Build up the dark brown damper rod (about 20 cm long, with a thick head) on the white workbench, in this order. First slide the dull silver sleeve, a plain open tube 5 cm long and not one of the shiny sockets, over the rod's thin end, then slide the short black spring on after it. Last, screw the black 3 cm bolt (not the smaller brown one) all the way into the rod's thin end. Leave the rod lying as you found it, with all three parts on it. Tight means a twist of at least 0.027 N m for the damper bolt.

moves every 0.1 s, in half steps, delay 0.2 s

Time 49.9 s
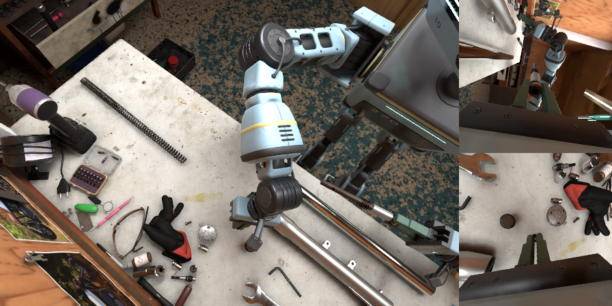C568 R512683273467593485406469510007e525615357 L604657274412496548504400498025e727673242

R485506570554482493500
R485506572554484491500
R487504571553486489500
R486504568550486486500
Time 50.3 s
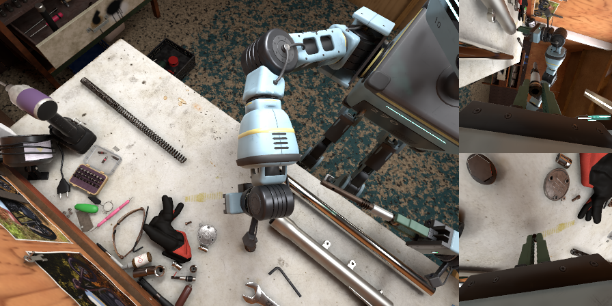C568 R508684289469593520405472484007e526616354 L604657274412496548504400498025e727673242

R487506559544488486500
R489510550536490488500
R492516534527494491500
R496520520517496494500
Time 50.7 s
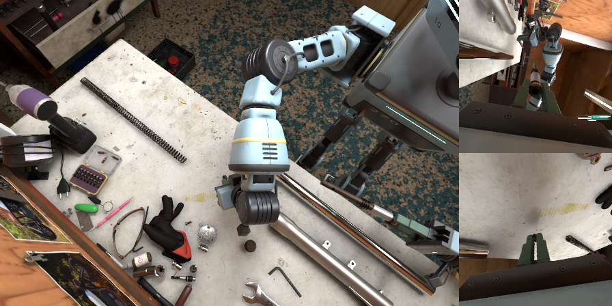C568 R505685304474582551406490467007e527619350 L604657274412496547504400498025e727673242

R499522509e502508493
R499520503502500499500
R500514500
R500510500
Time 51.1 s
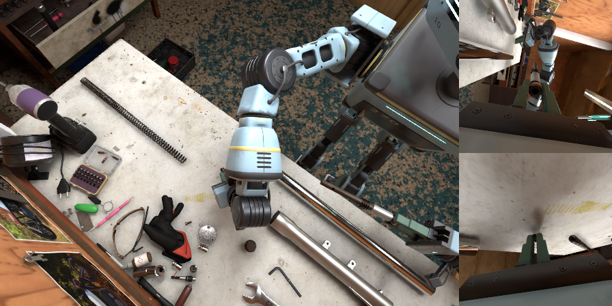C568 R504689309475575561407500463007e527622348 L603657274412496547504400498025e727673242

R500506500
hold
hold
hold
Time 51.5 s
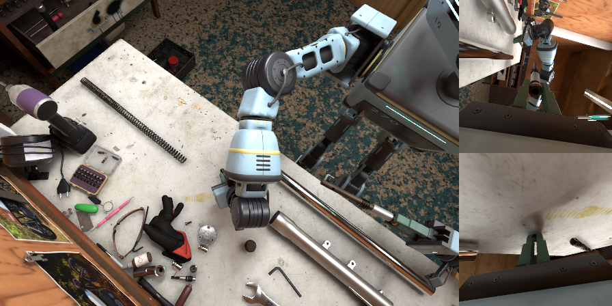C568 R504691309476575561407500463007e527623348 L604657274412496547504400498025e727673242

R500502500497500499529
hold
hold
R500502500500500500500
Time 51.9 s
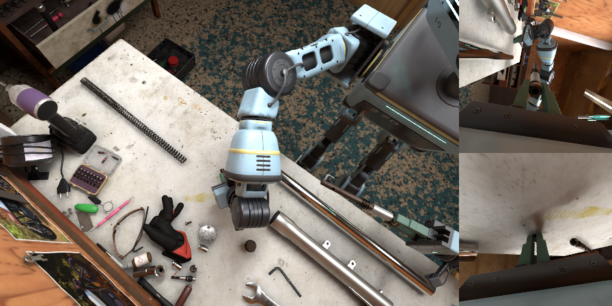C568 R504691309476575561407500463009e527623348 L604657274412496548504400498025e727673242

hold
hold
R500496500
R500492500
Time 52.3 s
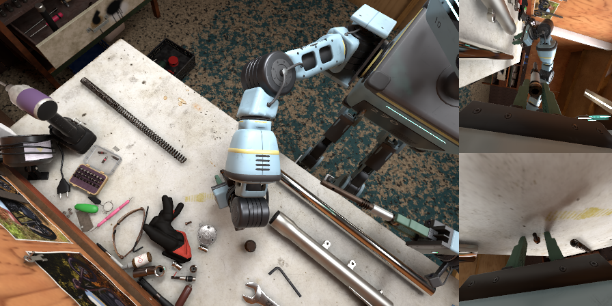C568 R504692309476575561407500463036e527624348 L604657274412496548504400498025e727673242

R501486502493500498500
R501482504483500493500
R497480505474500490500
R496482508462500485500
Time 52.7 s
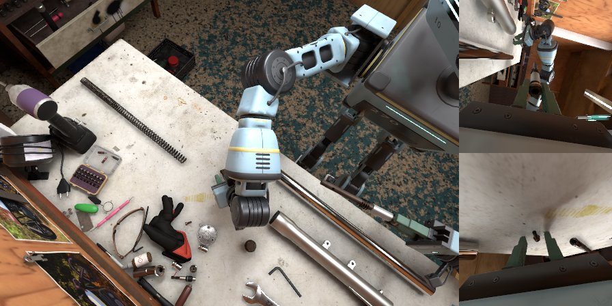C568 R504690309476577560407500463036e526622349 L604657273412496548504400498025e727673242

R496482508452500482500
R498486507449500479500
R498488507447500479500e466522616
R498490507445500478500e471536619
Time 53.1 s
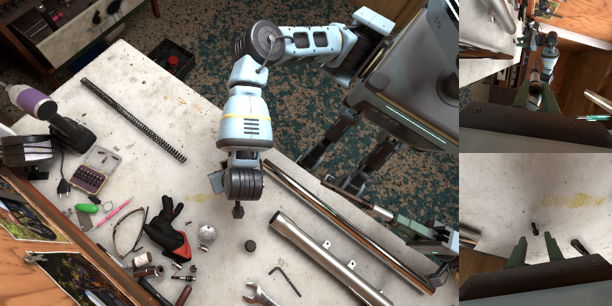C568 R503686311485592536407500463036e520618366 L604657273412496548504400498025e727673242

R496494508445500478500
R497496505445500478500
R497496505445500478500
R498496507447500479500
